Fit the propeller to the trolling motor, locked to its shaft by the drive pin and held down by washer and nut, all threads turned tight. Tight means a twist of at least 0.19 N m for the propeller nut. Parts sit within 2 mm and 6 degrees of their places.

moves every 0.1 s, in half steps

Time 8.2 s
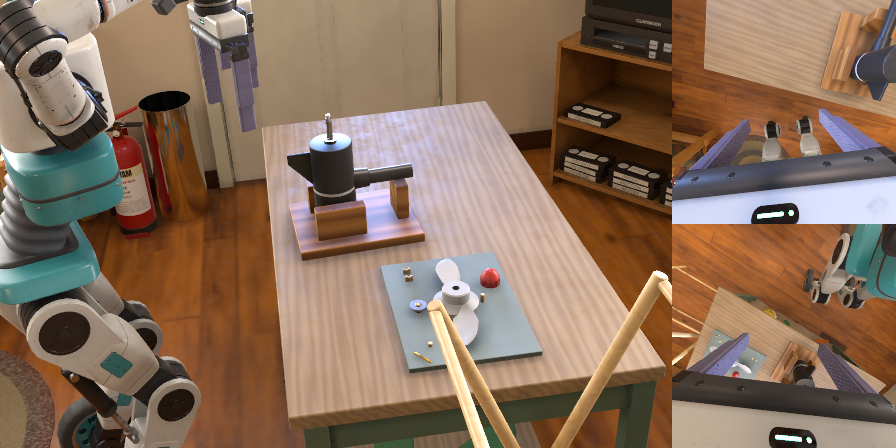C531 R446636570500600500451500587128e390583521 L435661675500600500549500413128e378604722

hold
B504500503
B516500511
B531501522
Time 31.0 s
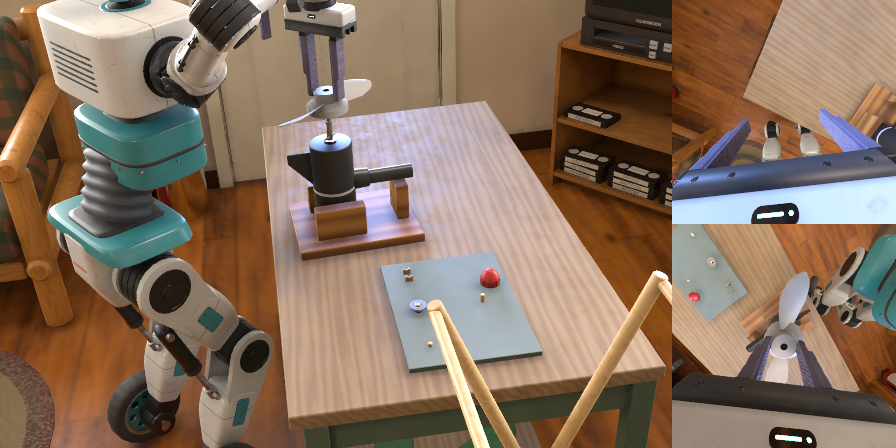C531 R483654624500600500418500557047e451591556 L457661722500600500568500426128e390604755

R499508498499500498500
R500510500
R500510500
R500510500
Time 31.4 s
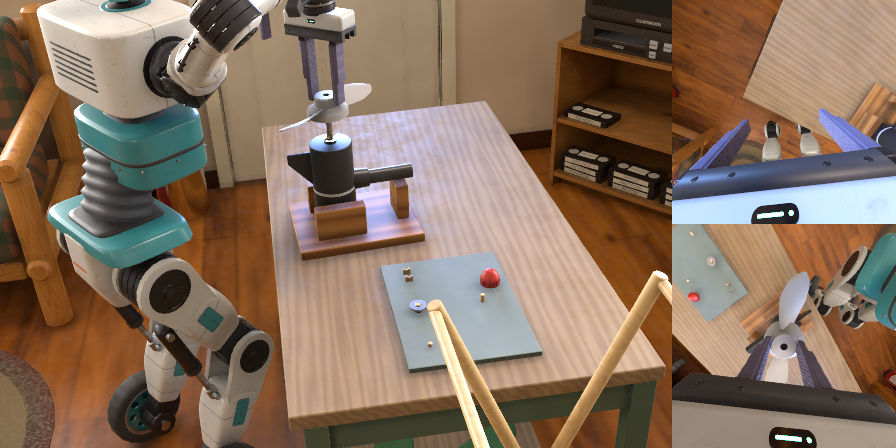C531 R482657624500600500418500557047e451591556 L457661722500600500568500426128e390604755

R500510500
R500512500
R500510500
R500510500
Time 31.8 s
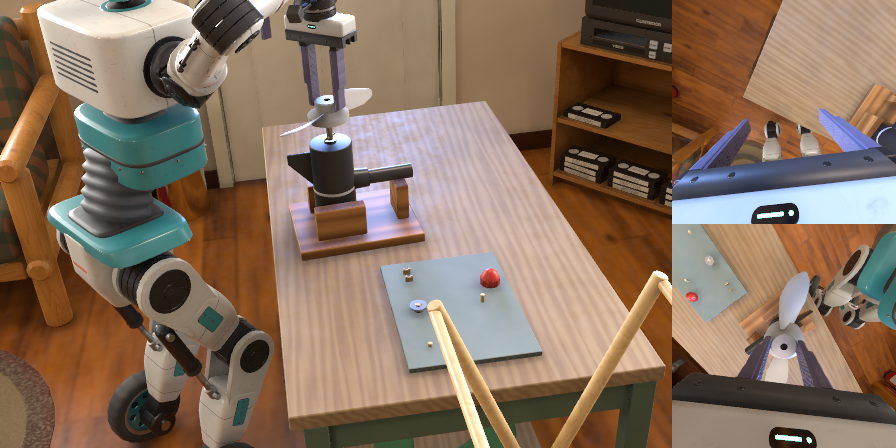C531 R483659624501600500418500557047e452592555 L457661722500600500568500426128e390604755

R500510500
R500510500
R500510500
R500510500
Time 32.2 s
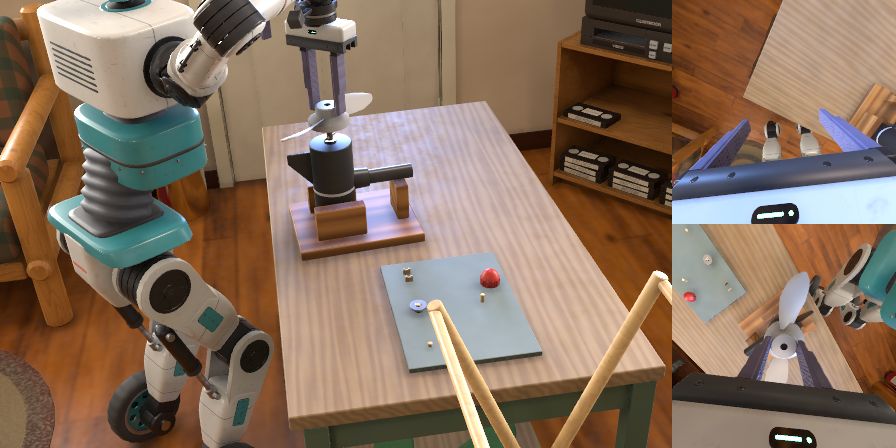C531 R483662624500600500418500557047e453593555 L457661722500600500568500426128e390604755

R500510500
R500510500
R500510500
R499510498
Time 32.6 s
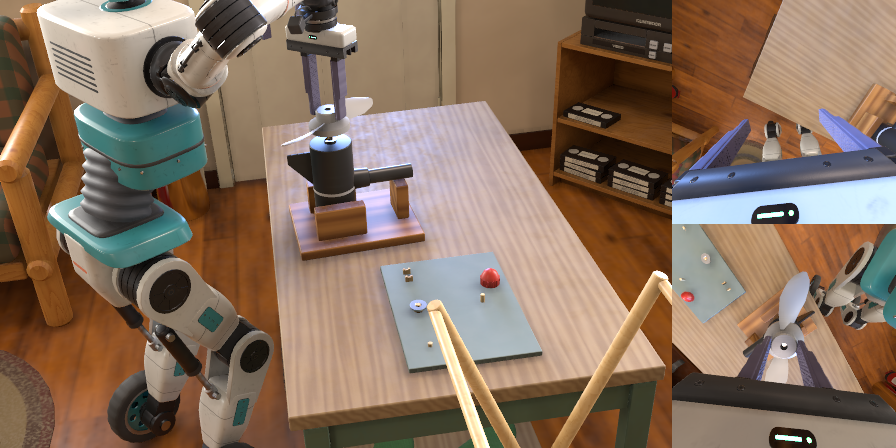C531 R483664624500600500418500557047e453593555 L457661722500600500568500426128e390604755

R500510500
R500510500
R500510500
R500510500
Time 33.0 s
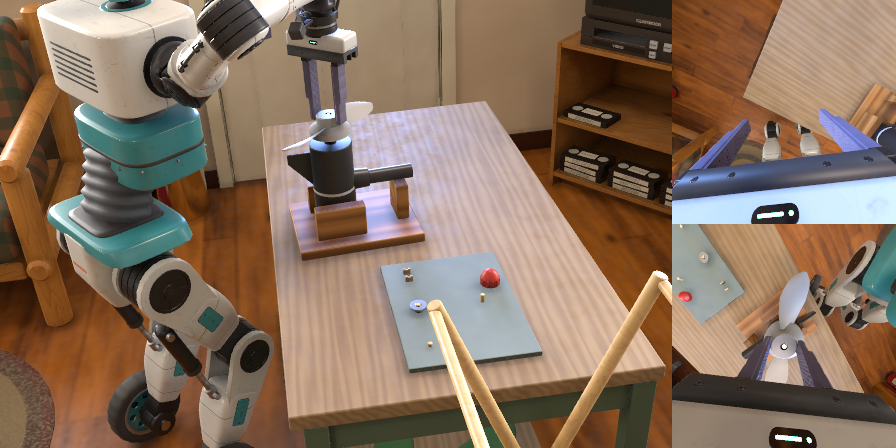C531 R483666624500600500418500557047e454594555 L457661722500600500568500426128e390604755

R500510500
R498510501
R498510501
R500510500
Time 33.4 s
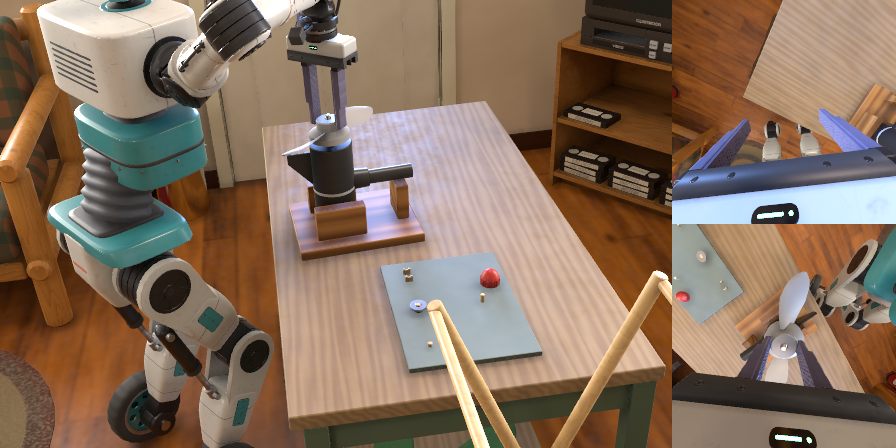C531 R482669624500600500418500557047e454595555 L457661722500600500568500426128e390604755

R502510499
hold
hold
R500502500
hold
R500500500
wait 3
R500500500500500500514
hold
hold
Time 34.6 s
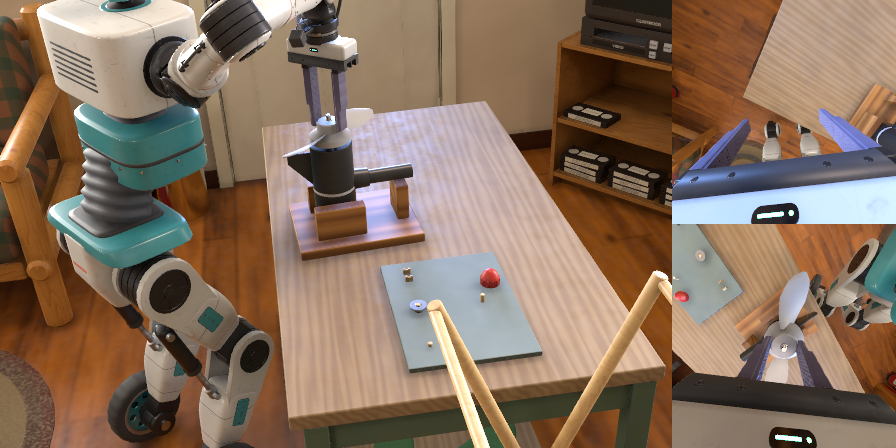C531 R483670624500600500418500557047e455595555 L457661722500600500568500426128e390604755

hold
hold
hold
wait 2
R500478500
